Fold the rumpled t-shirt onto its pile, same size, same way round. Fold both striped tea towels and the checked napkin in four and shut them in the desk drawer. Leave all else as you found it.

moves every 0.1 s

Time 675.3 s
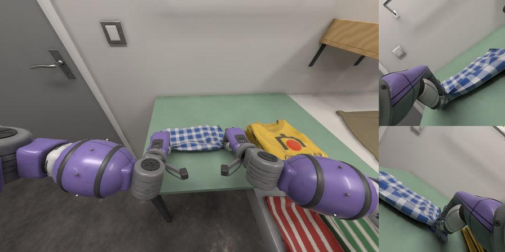C545 R535604325497590543494457590000t514538625i521549625m502547625r487547622e609564253 L477604321497590543505544410000t515464625i521451625m508451625r487453622e406553279 E500545

hold
R500500500
L500500501
Ri497479489r500501500 Lt504464482i497521489
R500500499t504525488i498489494m502498497r500506500 L500500499t503475489i499511495m497504497r500495501
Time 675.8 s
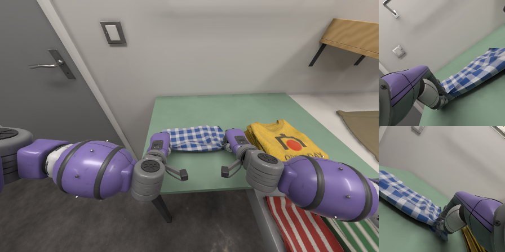C545 R535604324497590543494457590000t514538625i521549625m502547625r487547622e609564253 L477604320497590543505543410000t515464625i521451625m508451625r487453622e406553279 E500545

R500500498t502503497i500507499m501512500r499515501 L500500497t500496497i500493500m497491500r500487501
R500501496t501487500i500517501m501517501r499519501 L500501496t499511500i500481500m498483500r500479500
R500501496t501483501i502519500m501519501r500518500 L500501496t500515501i499481501m499484500
R500501496t500482501i501517500m501515500 L500501496i499483500m499485500r500490499
R500500496t500493501i500507500m501507500r501505499 L501500497t500507500i499493500m499492500r500495499
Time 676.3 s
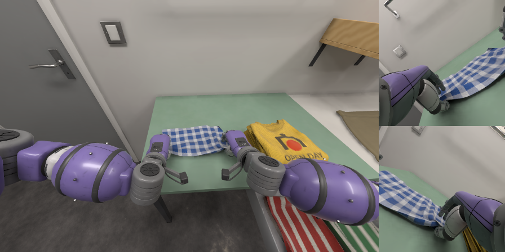C545 R535604322497590543494457590028t515525624i521569625m504568625r487569622e609565252 L477604319497590543505544410027t515475625i521432626m505434625r487432622e406554278 E500545

R501500496 L501500497t500501499i500498499m499496500
R501500497t500501500i500499500 L500501496i500501500
R500501497e501498500 L500501496
R500501497e501498500 L500501496
R501500497e500498500 L501500496t500500501
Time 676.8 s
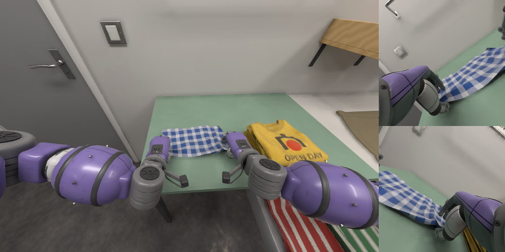C545 R536605321497590543494457590031t515524624i521570625m504570626r487570622e610564251 L477605316497590543505544410031t515476624i521430625m504430625r487429621e406554278 E500545

R501501496 L500500497
L500500498
hold
hold
hold
R500496498t500494500i500506500m500506500r500506500 L500496498t500505500i500495500m500495500r500495500
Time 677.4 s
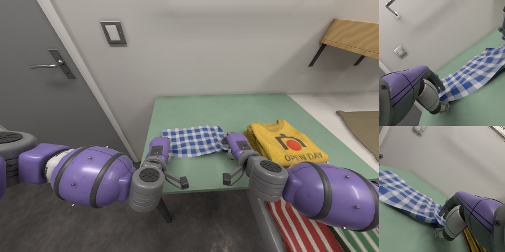C545 R536605320497590543494457590031t515524624i521570625m504570626r487570622e610564251 L477605316497590543505543410031t515476625i521430626m504430625r487429621e406555278 E500545

R501491496498500500500t500488500i500511500m500512500r500512500 L499492496498500500500t500511500i500489500m500490500r500489500
R502486496496497499500t500485500i500514500m500515500r500513500 L499486496496502500500t500515500i500485500m500486500r500486500
R501483497494494498500r500510500 L499482498494506500500r500489500e489480498
R500481500493490498500 L499481500493509501500e484473497
R499481501492487498500 L499482502492512501500
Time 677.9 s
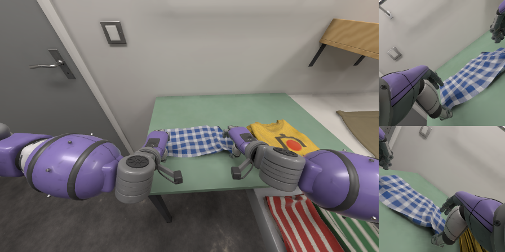C545 R536597318495594534483465592062t515508624i521585625m504586626r487585622e613557251 L477597314500594535496535406061t515491625i521415626m503415625r487414621e402547277 E500545

R498481503492486498500r500501500 L499482504491513501500
R497481504492486498500 L499482506491513501500
R496482506492486498500 L500482510492513501500
R496484507492487498500 L500483512492512501500
R495487507493489499500 L500486512494510501500
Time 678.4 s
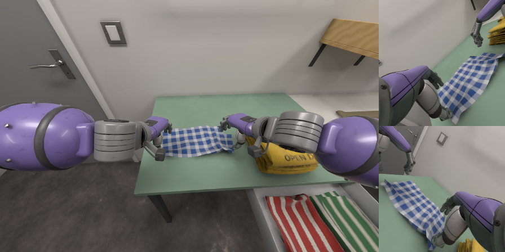C545 R534587320493598519459480589062t515508624i521585625m504586626r487586622e615547254 L476588318504598520473520406062t515491625i521415626m503415625r487414621e394535272 E500545

R495491505495492499500 L500491509496507500500
L500495505
L500498502499501500500
R500500500
hold
Rt500504500i500497500m500497500r500497500
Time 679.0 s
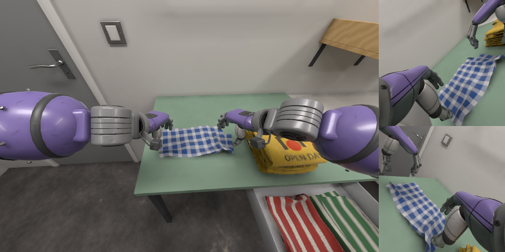C545 R533586321492598515455483588062t515508624i521585625m504586626r487586622e614546256 L477586320505599517469517407062t515491625i521415626m503415625r487414621e393532272 E500545

R500501500499502500500t500509500i500491500m500491500r500492500
R501503500499505500500t500512500i500488500m500488500r500488500
R501505500498509500500t501509500i500496500m500498500r500494500
R501507499497512500500t500499500i500499500m500499500r500499500
R501508500497513499500t500502500i500498500m500497500r500498500e493504510
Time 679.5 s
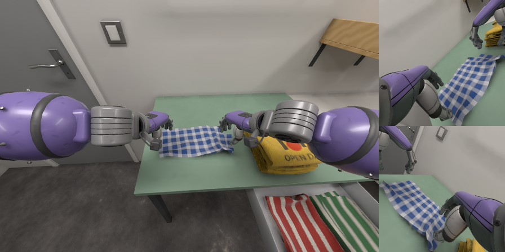C545 R534588321494599513466485593044t515519624i521576625m504578626r487576622e613547258 L477586320505599516469517407062t515491625i521415626m503415625r487414621e393532272 E500545

R501509500497514499500t501509498i500493499m500494499
R501509500496514499500t500501500i500498500m500498500
R501510500496513499500t500505500i500497500m500498500
R501510500497513499500t499497501i500502501m499500500
R500510500497514499500
